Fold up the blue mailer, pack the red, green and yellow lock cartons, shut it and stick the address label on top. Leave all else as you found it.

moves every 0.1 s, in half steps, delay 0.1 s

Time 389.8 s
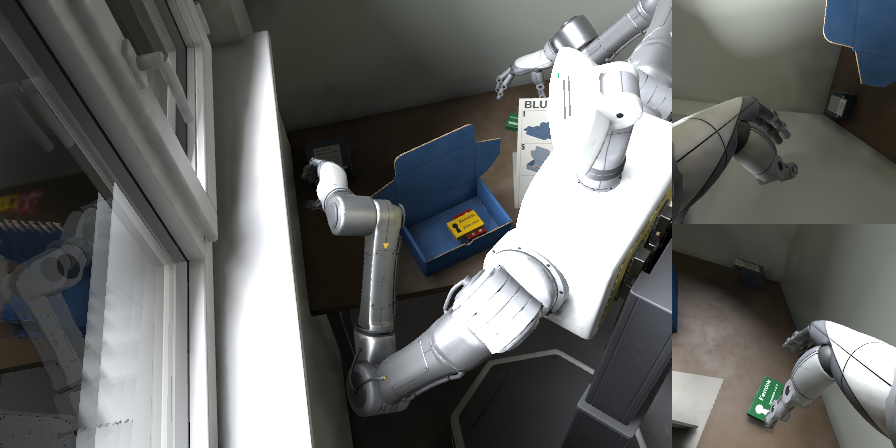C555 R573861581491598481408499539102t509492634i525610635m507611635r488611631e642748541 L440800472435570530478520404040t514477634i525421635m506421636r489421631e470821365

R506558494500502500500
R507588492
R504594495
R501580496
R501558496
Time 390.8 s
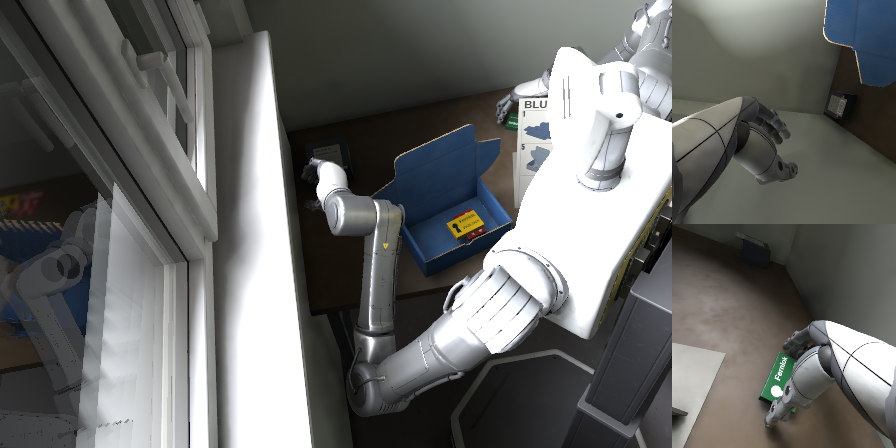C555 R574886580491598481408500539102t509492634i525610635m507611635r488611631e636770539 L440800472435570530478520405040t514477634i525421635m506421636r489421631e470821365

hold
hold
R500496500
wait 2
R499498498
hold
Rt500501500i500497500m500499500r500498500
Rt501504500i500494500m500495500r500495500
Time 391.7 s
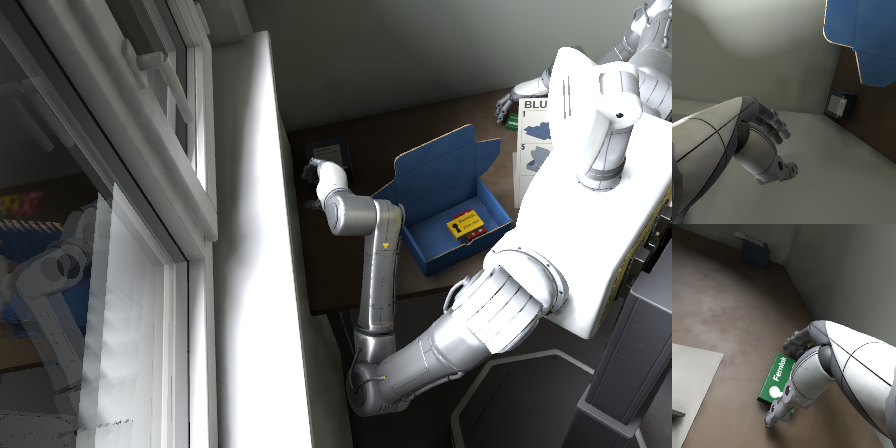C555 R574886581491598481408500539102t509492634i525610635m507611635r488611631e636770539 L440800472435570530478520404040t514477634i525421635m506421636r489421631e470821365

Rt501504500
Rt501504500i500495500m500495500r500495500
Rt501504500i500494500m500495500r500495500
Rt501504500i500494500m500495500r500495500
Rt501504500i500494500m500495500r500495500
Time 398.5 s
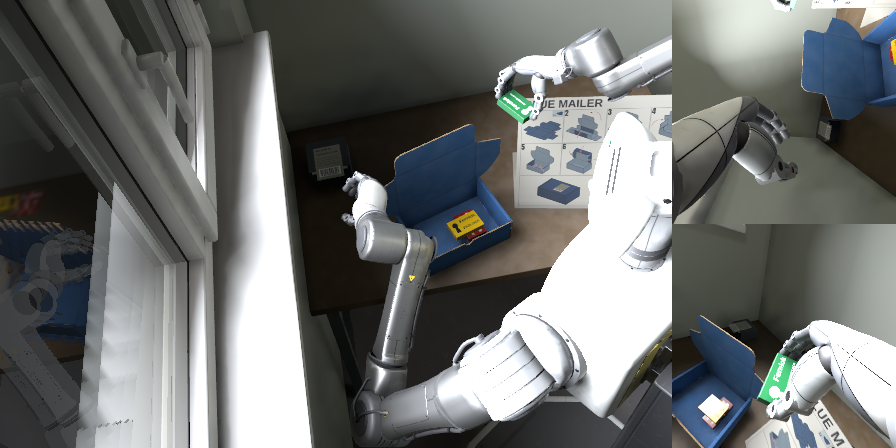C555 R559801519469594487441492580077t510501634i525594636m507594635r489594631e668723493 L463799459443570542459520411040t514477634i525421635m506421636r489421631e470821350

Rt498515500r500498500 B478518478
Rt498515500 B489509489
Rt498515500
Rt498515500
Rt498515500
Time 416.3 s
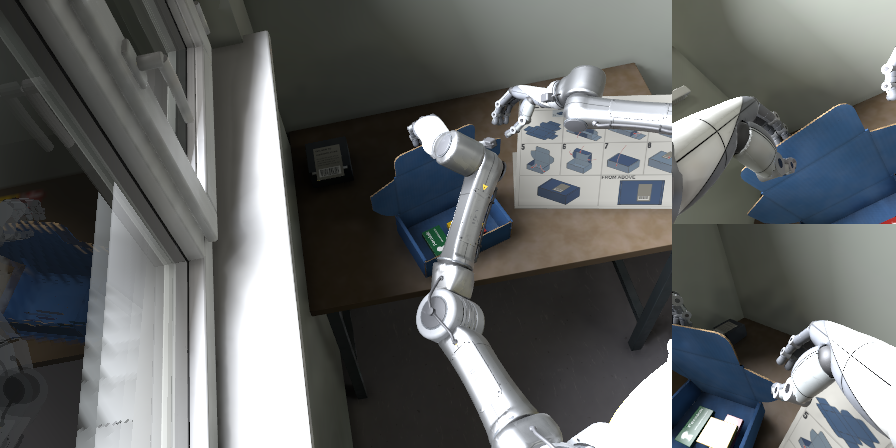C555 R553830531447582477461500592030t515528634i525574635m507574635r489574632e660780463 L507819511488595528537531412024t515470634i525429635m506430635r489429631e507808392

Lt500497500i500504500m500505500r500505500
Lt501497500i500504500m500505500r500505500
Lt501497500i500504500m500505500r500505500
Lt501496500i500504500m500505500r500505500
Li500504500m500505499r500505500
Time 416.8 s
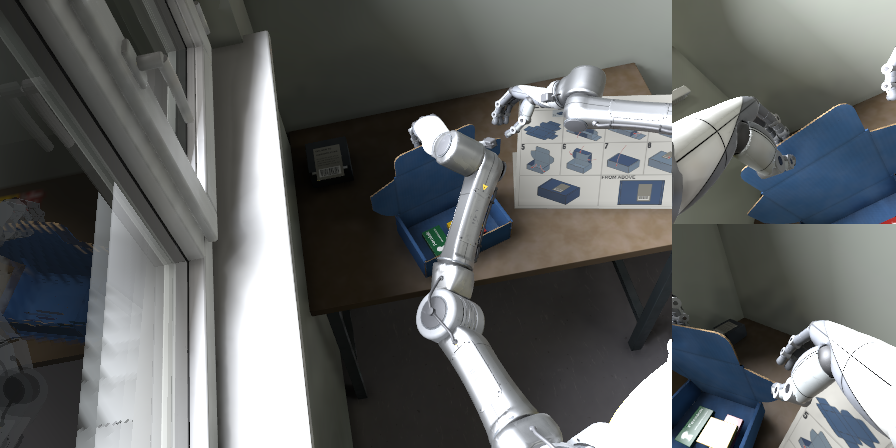C555 R553830531447582477461500592030t515528634i525574635m507574635r489574632e660780463 L507819511488595528537531412013t516465634i525435635m506438636r489437631e507808392

Lt501496500i500504500m500505499r500506500
Lt501496500i500504500m500504500
Li500504500
Lt500501500i500505500m500499500r500501499
Lt500498500i500501500m500501500r500502499
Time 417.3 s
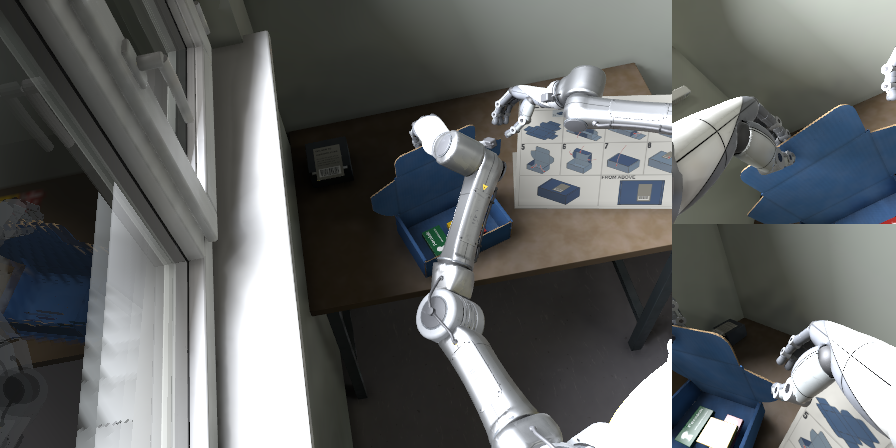C555 R553830531447582477461500592030t515528634i525574635m507574635r489574632e660780463 L507818511488595528537531412003t517461634i525441635m507444636r489443632e507808392

L499498496t501490497i499503498m500503498
Lt502482494i498506496m500506497r500503499
Lt502478492i498509496m499507497r500504498
Lt502480493m499507497r500505498
Lt502481493
Lt501481492
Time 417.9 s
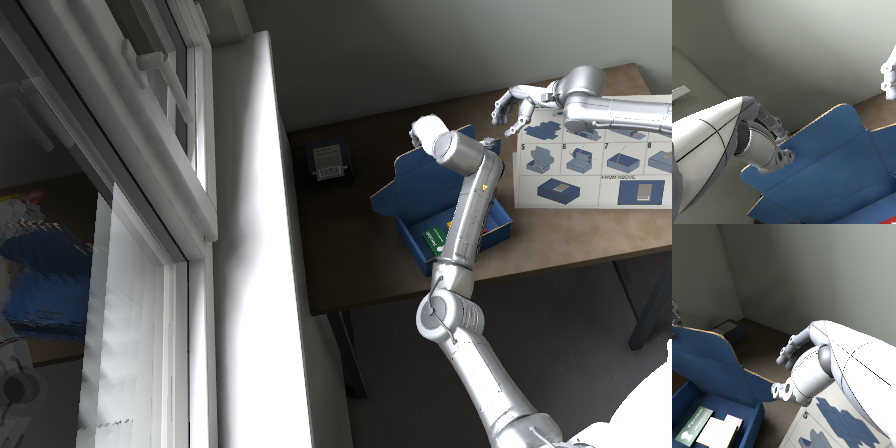C555 R553830531447582477461500592030t515528634i525574635m507574635r489574632e660780463 L507819511488595528537531412000t517459634i524444634m506445636r488444632e507808392

Lt501481492
Lt501481492
Lt501481493
L505498483508498502500t501481493
L514502460520498508500t501481493
L517506451530500511500t501481493i499507497e464574453
L516510455532500512500t501481493e460560452
L513516466531500514500t501481493e467550456
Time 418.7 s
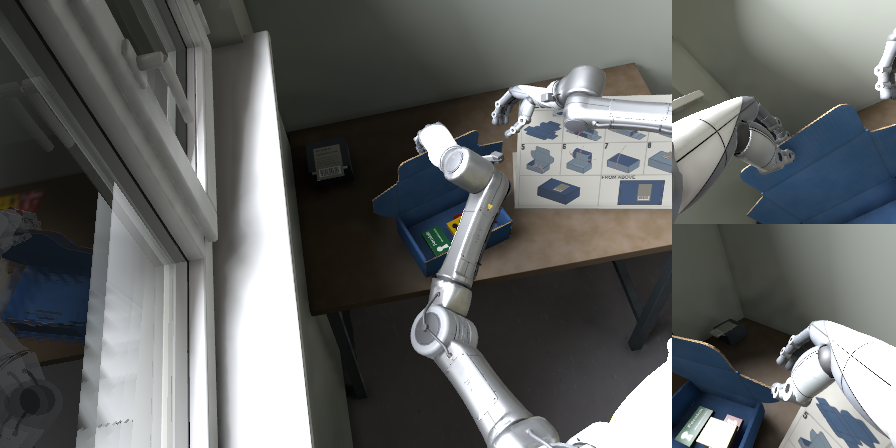C555 R553830531447582477461500592030t515528634i525574635m507574635r489574632e660780463 L509819506483590540535543417000t517459634i524444634m506445635r488444632e502818385

L510520474531500514500t501481493e483552461
L506524479532500512500t500481493m500507496e495556463
L506530481532500512500t500482493r501506497e503558463
L505534483534500513500t500482493i499509496e507556463
L505540485534498513500t502482493m499508496r500505498e511554464
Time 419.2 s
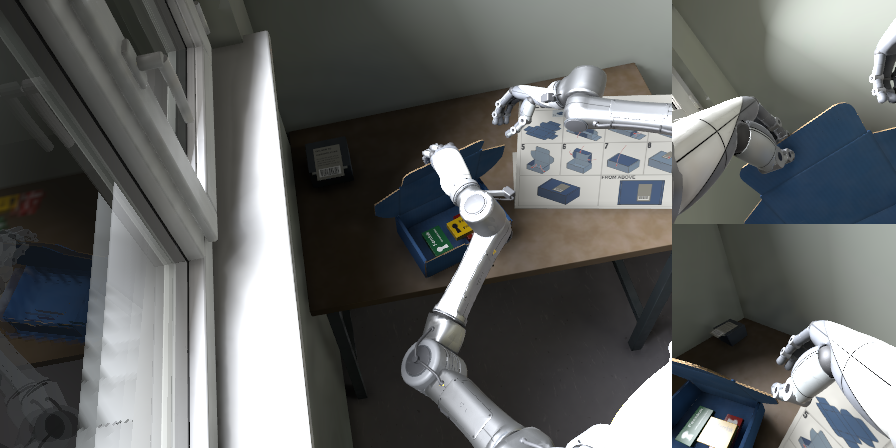C555 R553830531447582478461500592030t515528634i525574635m507574635r489574632e659781463 L512821500473572564528570434000t517457633i524443635m507443636r489442632e497832375

L504542489532498512500t501483493r500505498
L502546492531500514500t501484494
L501548496531500514500t501485494
L500548500530500511500t501485494
L500542500532500512500t501484494r500505498
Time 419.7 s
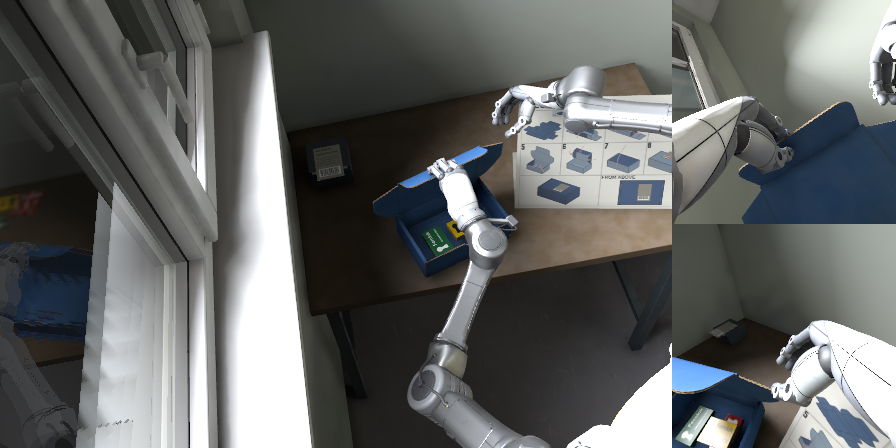C555 R553831531447582478461500592030t515528634i525574635m507574635r489574632e659781463 L513827497464543583516590461000t518455633i526441635m507441636r489441632e499844366

L500538500531500514500t501483493i497510496
L497536503531502514500t502483493
L496534507532502512500t502482492m499509496
L495534511532500512500t502482492r500503499
L494534513530500511500t502482492
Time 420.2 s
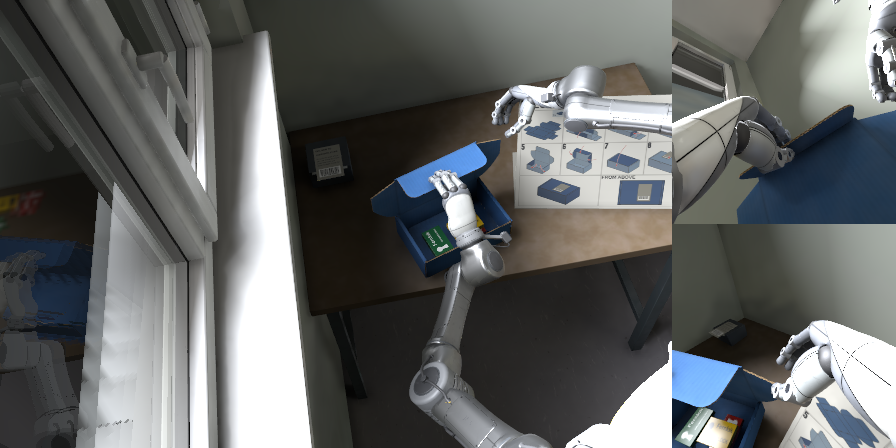C555 R553830531447582478461500592030t515528634i525574635m507574635r489574632e659780463 L513834498461515591506599486000t518456633i524442635m507441636r489442632e500842369

L495526509524502510500t502481492
Lt502481492
L500504500t502481492
Lt502481492
L501502498498500499500t502481492i499509497
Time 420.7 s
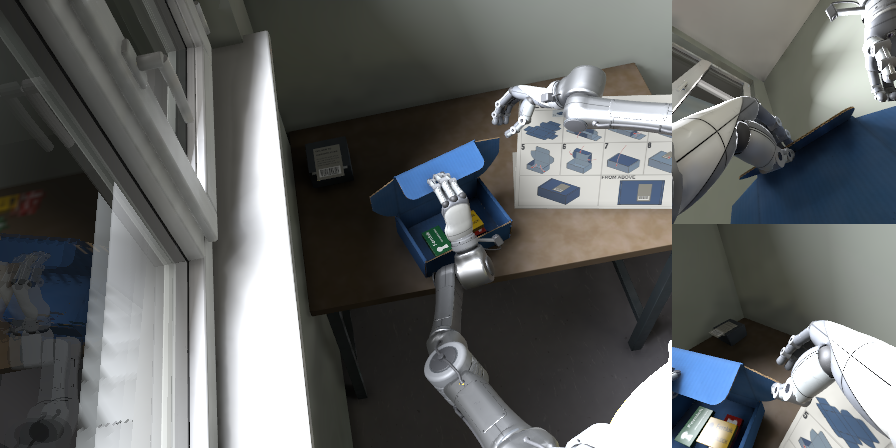C555 R553830531447582477461500592030t515528634i525574635m507574635r489574632e659780463 L512838500461496592498600504000t517457633i524442635m506441636r489442632e508838376

L501496496492498498500t501490496i499505498m500505498r500502499
L502484492481498492500t500499500i499500500m500501500r500500501
L504474489473500487500t500501500i500499500m500499500r500499500
L504466487471502487500i500499500r500499500
L504466487471500487500t500501500i500499500m500499500r500499499
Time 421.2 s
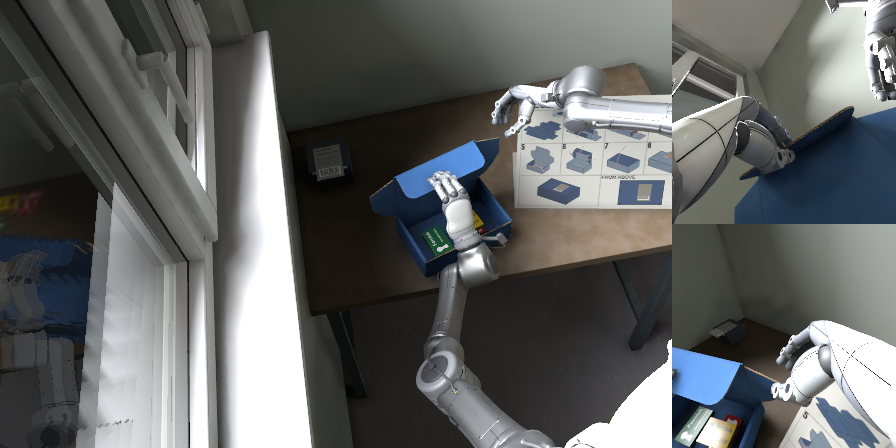C555 R553831531447582477461500592030t515528634i525574635m507574635r489574632e659780463 L512835499460508591503600493002t517459634i524441635m506440637r489441633e503840371

L504466487473500487500t500501500i500499500m500499500r500498500
R501498496 L505464483473500487500t499505500i500495500m500495500r500495499
L508462475473500487500t499509500i500490499m500489498r500492499e503518484
L513460466474500490500t498512501i500488500m500488499r500492499
L514460460476500490500r500490500e500504494
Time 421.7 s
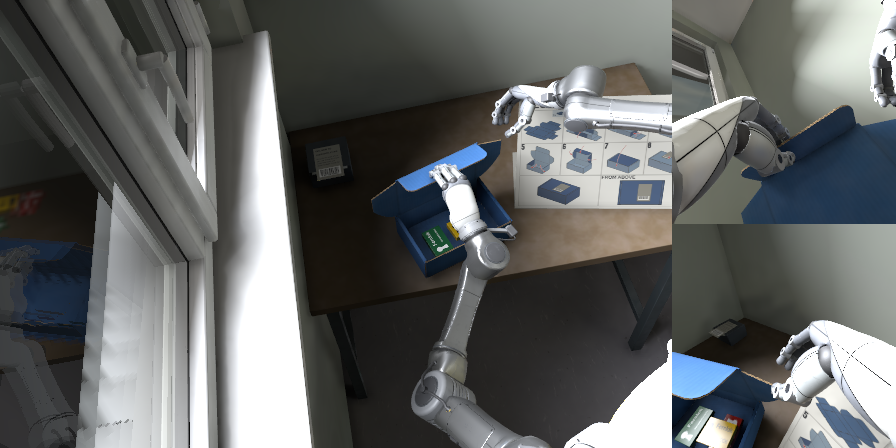C555 R553831531447582477461500592030t515528634i525574635m507574635r489574632e660781463 L514827494464539585516592464017t516465634i524433635m506432636r489434631e500847363

L511446470478498485500e490478514
L502424492480494477500e480442544
L488416505481490473500e479428556
L470422501482490471500m500500499e483438543
L451440489482494469500
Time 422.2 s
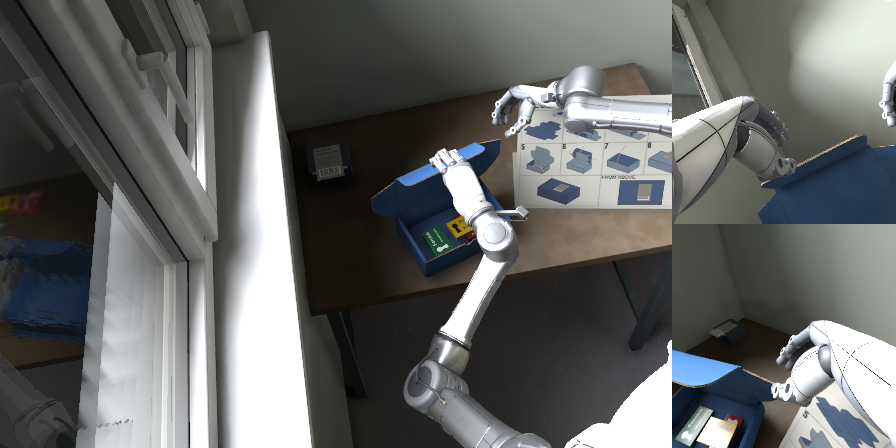C555 R553830531447582477461500592030t515528634i525574635m507574635r489574632e660780463 L515813490470559575531581449030t515472635i525426635m506426636r489425632e497838369

L435454480483498468500e487476509
L422472474483500468500
L413488471484502470500
L406504471484504470500
L404518472485508468500
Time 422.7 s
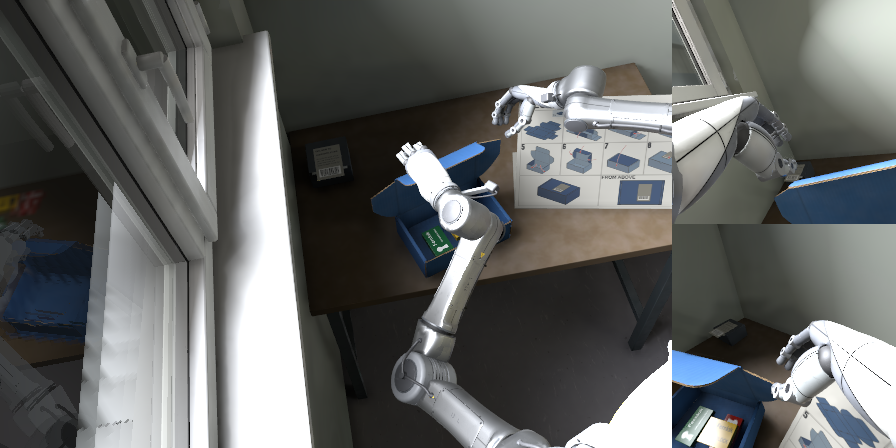C555 R553830531447582477461500592030t515528634i525574635m507574635r489574632e660780463 L499804486488576564552559438030t515472635i525426635m506426635r489425632e490831370

L405528477484510470500e449488463
L410536481486514471500e450484466
L418540489485516473500
L427546499485518473500
L443548510485518474500
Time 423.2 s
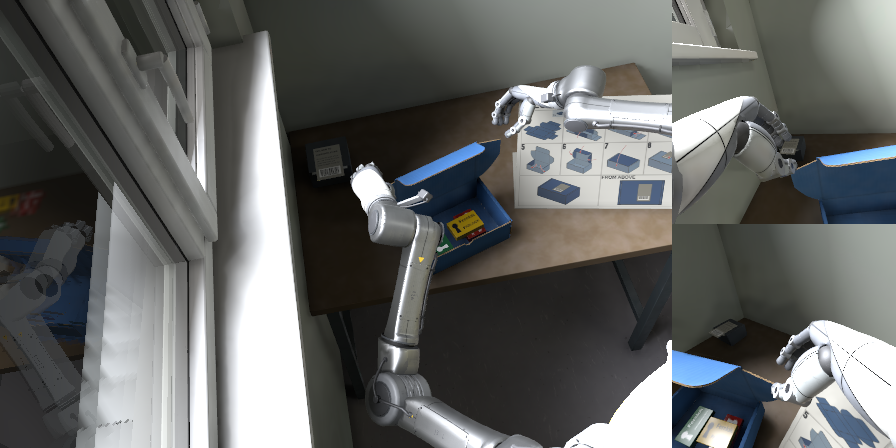C555 R553830531447582478461500592030t515528634i525574635m507574635r489574632e660780463 L476813481517584551557534425030t515472635i525426635m506426635r489425632e478828361

L456550520484520476500
L471550533486522477500
L484548545486524479500
L498540547486520483500
L507528538488514490500
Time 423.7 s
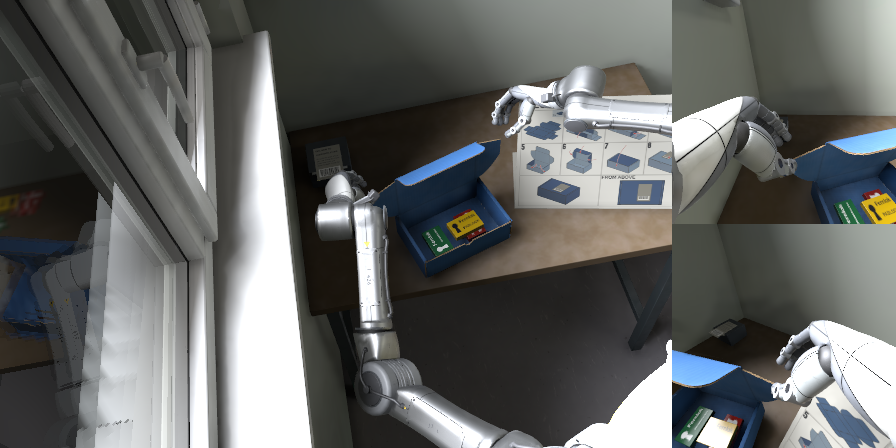C555 R553830531447582478461500592030t515528634i525574635m507574635r489574632e660780463 L466827489547583531543509410030t515472635i525426635m506426635r489425632e477814370

L509514524493508496500
L506504508
hold
hold
hold
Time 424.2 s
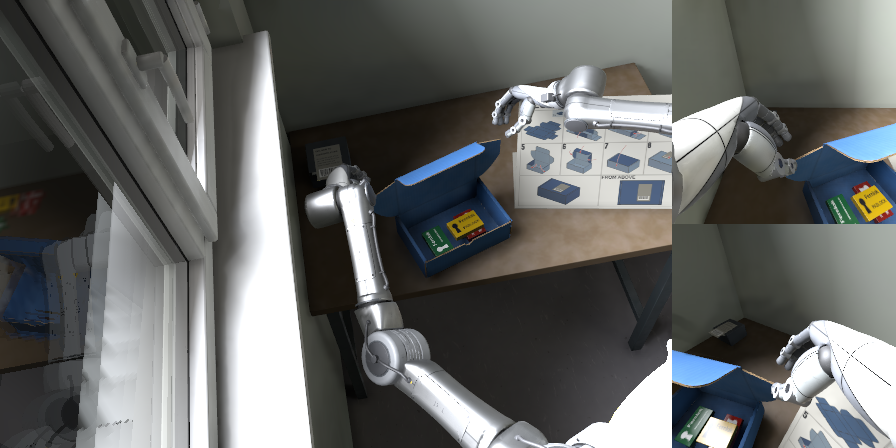C555 R553830531447582477461500592030t515528634i525574635m507574635r489574632e660780463 L468830493552582525539503408030t515472635i525426635m506426635r489425632e480809375

hold
hold
L504500495
L504500495
hold
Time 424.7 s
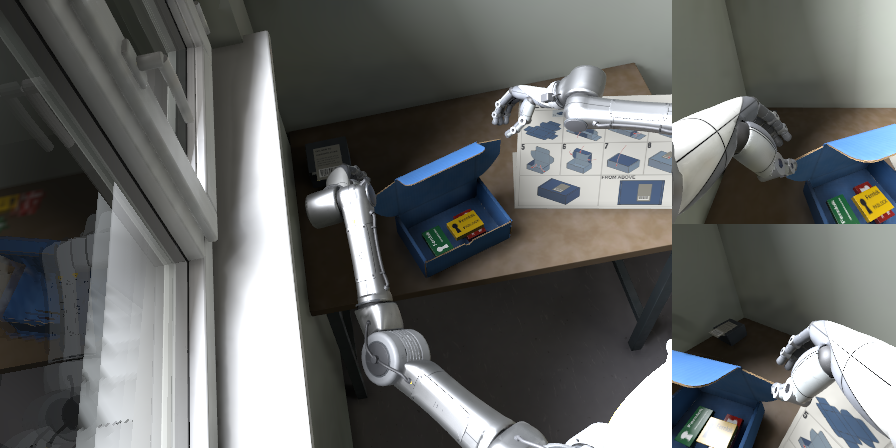C555 R553830531447582477461500592030t515528634i525574635m507574635r489574632e660780463 L468831493551582525539503408030t515472635i525426635m506426635r489425632e480809375

hold
R486516490502500501500 L514514496497488497500
R474534482505500504500 L528532496494478494500
R471540479 L531540501493482496500
R474536482 L527536506496490499500
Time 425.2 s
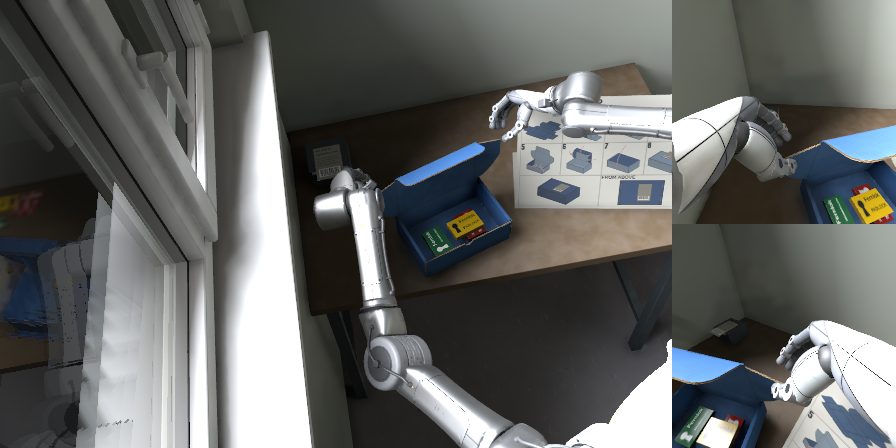C555 R550835529446582479461498592030t515528634i525574635m507574635r489574632e658785463 L471835493551582527548499412030t515472635i525426635m506426635r489425632e482815373

R475534486 L523534507
R477530487 L521534506
R485518489 L511520504
hold
L501496496
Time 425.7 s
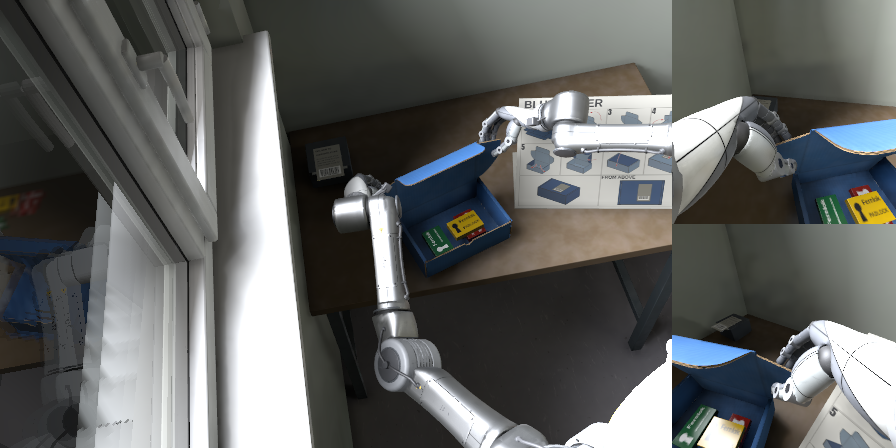C555 R545843527446582479461498592030t515528634i525574635m507574635r489574632e655789463 L476843496550582528550498414030t515472635i525426635m506426635r489425632e485819374

hold
hold
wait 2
L499496496
hold
hold
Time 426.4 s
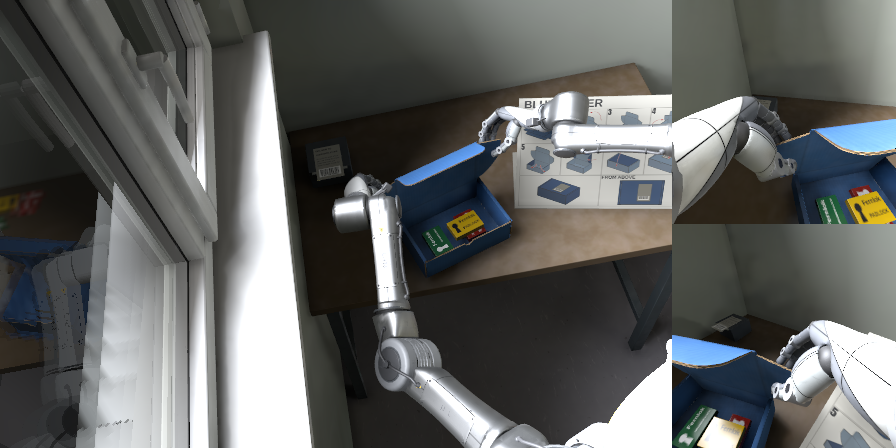C555 R545843527446582479461498592030t515528634i525574635m507574635r489574632e655789463 L476843496550582528550498414030t515472635i525426635m506426635r489425632e485818375

L499498496
hold
Rt500502500i500497500m500496500r500496500 Lt501495500i500503500m500503500r500504500
Rt501504500i500496500m500495500r500494500 Lt501494500i500505500m500504500r500506500
Ri500496500m500495500r500494500 Lt501494500m500504500r500506500
Rt500503500i500496500m500495500r500494500 Lt501495500i500505500m500504500r500506500
Rt500503500i500496500m500495500r500494500 Lt501495500i500505500m500504500r500506500
Ri500496500m500495500r500494500 Lt501495500i500505500m500504500r500506500
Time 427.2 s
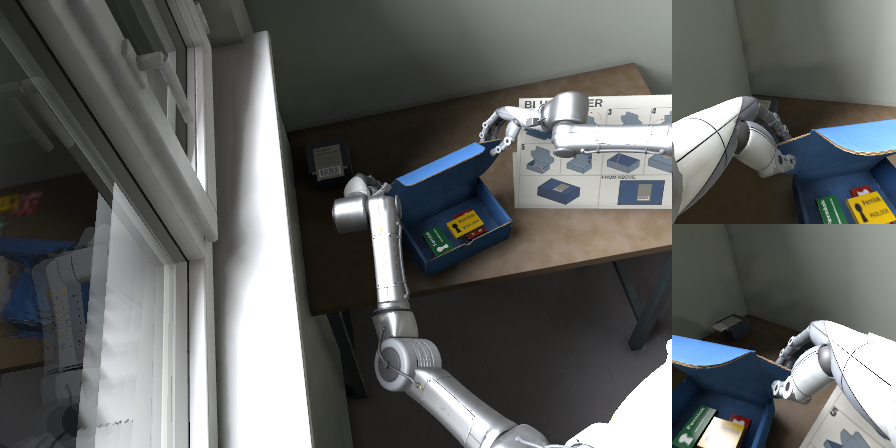C555 R545843527446582479461498592021t515532634i525569635m507568635r489567632e655789463 L476843496550582528550498414018t516465635i525431635m506431635r489432632e485818375

Rt500503500i500496500m500495500r500494500 Lt501495500i500505500m500504500r500506500
Rt500503500i500496500m500495500r500494500 Lt501495500i500505500m500504500r500506500
Rt500503500i500496500m500495500r500494500 Lt501495500i500505500m500504500r500506499
Rt500503501i500495500m500495500 Lt501495500i500505500m500504500r500501499
Rt501503501i500495500m500495500r500499499 Lt500500499i500506500m500504501
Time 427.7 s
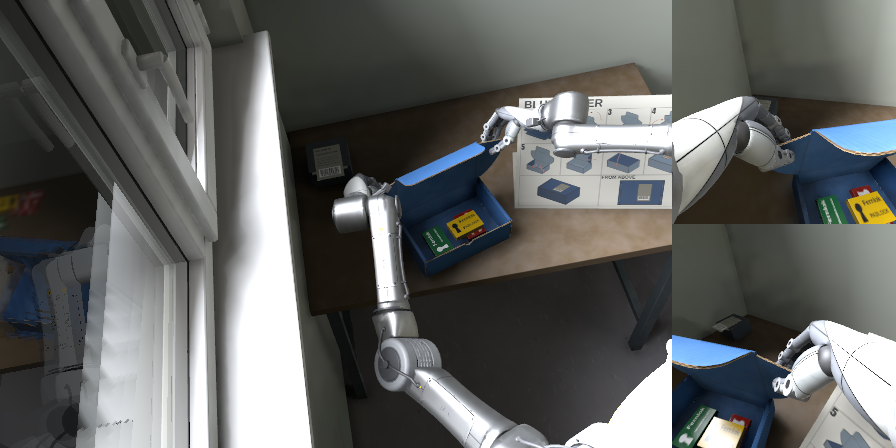C555 R545843527446582479461498592010t516536634i525563635m507560636r489558632e655789463 L476843496550582528550498414005t517459635i525439636m506437635r489440632e485818375

Rt501504500i500495500r500501499 Lm500504500
Rt501506500i500495500m500499500 Li500501499m500505500
Rt501506500 Lt501495499i500502499m500501499
Rt500504499i500499499m499497499 Lt501489497i499504498
Rt501508497i499496498m499495498 Lt502484496i499507498m500501499r500501500
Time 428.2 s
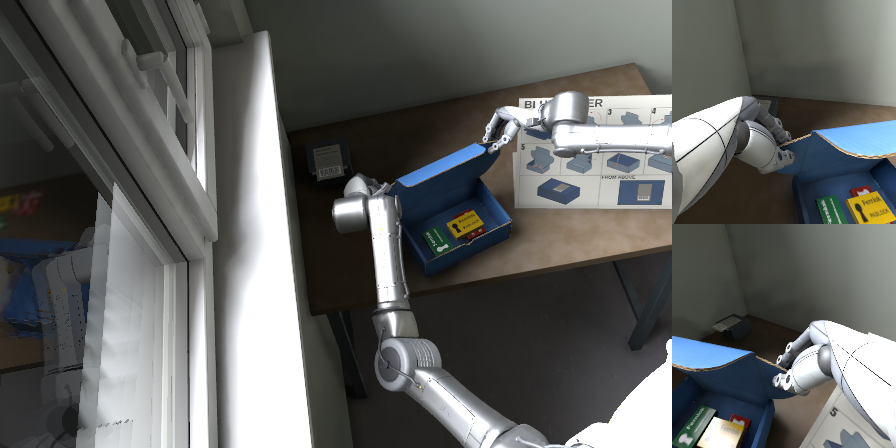C555 R545843527446582479461498592000t517540635i525557636m507557636r489558631e655789463 L476843496550582528550498414001t517460634i525444635m506442636r489440631e485818375

Rt501512495i498493497m499493497r500499500 Lt502485495m500503498r500502499
Rt501512495 Lt501487495i498508497m500504498
Rt501513496i499492497m500493497 Lt501487496r500503499
Rt501513496r500499500 Lt501487496
Rt501513496 Lt501487495r500502499
Rt501513495 Lt501487495i499507497
Rt501513495r500499499 Lt501487495
R500498492498506499500t501513495 L502498492499492498500t501487496
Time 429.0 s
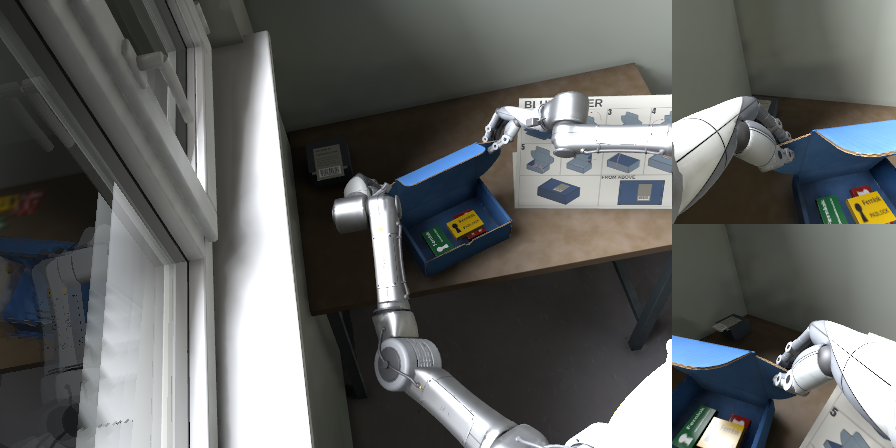C555 R545843527446582479461498592000t517541634i525556635m507556636r489556631e655789463 L476843496550582528550499413000t517458634i525444635m506442635r489440631e485818375

R503498484494520498500t501513496 L506498487495478494500t501487496
R505498478492530500500t501513496 L512498483494470492500t501487496
R505498476492534500500t501513496i498494498 L514498481496468493500t501486496
R501500477491534501500t501514495 L513498485497468491500t501486496
R498500479491536503500t501514495r500499500e492518500 L512500487497468491500t501486495
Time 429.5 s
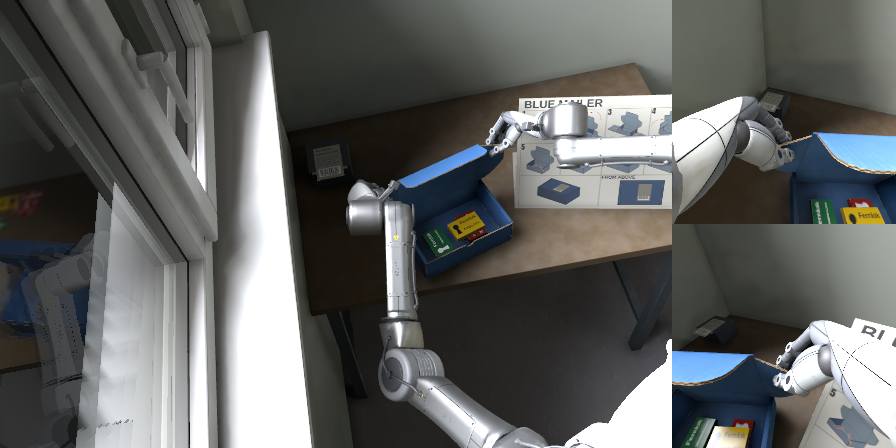C555 R546843524443581487482503598000t517540634i525555635m507556636r489557631e658793462 L477843493547581535567493427000t517458635i525444635m506441635r488439631e486825372

R497500476489534503500t501514495i499495498e487516500 L517500486497468491500t501487495
R495500475489534503500t501514496e484522499 L519500487497468489500t501487495
R493500475490534505500t501514496e482526499 L520500489498468487500t501487495
R493500475489534507500t500514496e479522500 L519500491500468487500t501487496
R491502476489534507500t500514495e475522501 L521502492500468487500t501487496
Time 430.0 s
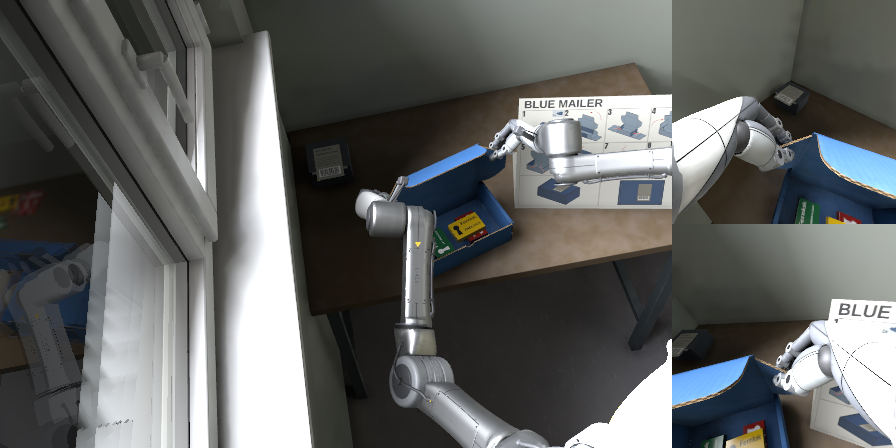C555 R546843519437578500517513598000t517541635i525556635m507556636r489556631e657799461 L481843491542577548586483452000t517457634i525443636m506441635r489440631e492832370

R490502478491534510500t500513495e473522500 L519502491500470487500t501487496m500503499e519510506
R490502478491532510500t500514495 L521502494502470488500t501487495e507502504
R488504478491532510500t500514495 L520502496502468486500t501487495i498509497e503498503
R486504477491532510500t500514495 L520504496504470487500t501487495e503500503
R486504479492532512500t500514495 L522504496504470487500t501487496e503498505
